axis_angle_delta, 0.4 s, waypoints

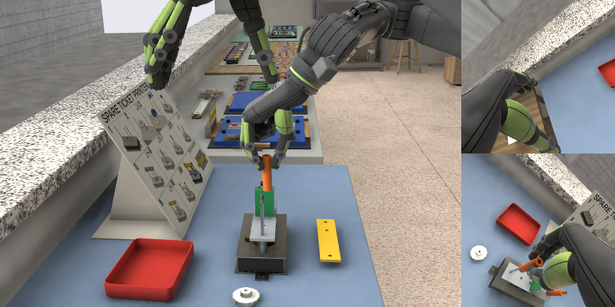R 494 -205 211, 0 0 -100, 100 -5 0, 6, tips 16 35 124, 24 57 125, 6 55 125, -10 41 58, -21 40 52. L 551 66 410, 0 0 -100, -100 0 0, 96, tips 15 12 123, 21 -106 124, 4 -106 125, -13 -107 122, -28 -104 102. Base. Camera 503 619 513, 6 -94 -33, -100 -5 -3

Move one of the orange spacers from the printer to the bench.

right position: -4.0 3.5 -7.9; rotation: -0.10 -0.98 -0.16 0.6; gripper: 0.0; thumb: -0.1 0.7 -0.2; index: -0.1 -0.3 -0.1; middle: 0.0 -0.4 -0.2; ring: 0.0 0.2 -0.1; little: 0.0 0.1 -0.1
left position: 0.0 0.0 0.0; rotation: -0.72 0.70 -0.01 0.1
base: 0.0 0.0 0.0
